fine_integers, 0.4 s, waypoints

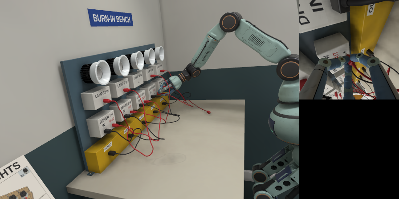R 671 2 959, 80 39 -46, -60 51 -62, 5, tips 0 -7 144, 11 4 145, -12 4 145. Base. Camera 174 1262 1298, 40 -88 -27, -92 -38 -13
67136,161,95877,-11768,16780,-1983,518,0,-737,14386,1134,394,14502,-1187,357,14504,0,0,0

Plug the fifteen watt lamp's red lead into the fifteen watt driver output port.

68212,197,95931,-11769,16767,-1988,1277,0,-28,14061,-2060,-510,12102,2113,-443,12004,2,0,1
